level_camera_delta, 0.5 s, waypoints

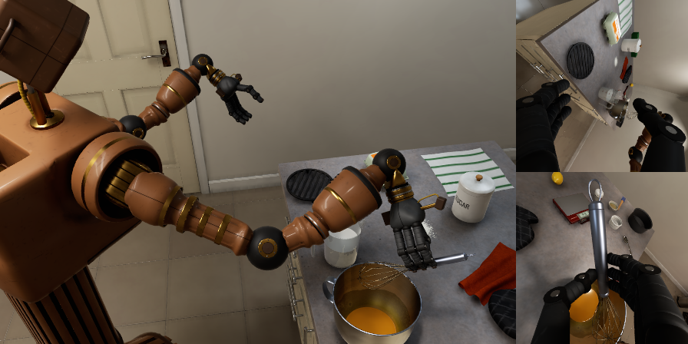R 337 864 700, 28 67 -69, -57 -46 -68, 12, tips 0 -15 144, 23 15 146, 0 15 146, -23 15 146. L -66 904 1444, 72 56 -40, 49 -83 -27, 95, tips 0 57 145, 23 -56 147, 0 -56 147, -23 -56 147. Camera 1193, -3 64 77, 100 5 0

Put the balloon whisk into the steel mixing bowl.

R492509476504516494488t500514494i500492497m500492497r500492497 L499499500500500500499t500500500i500500500m500500500r500500500
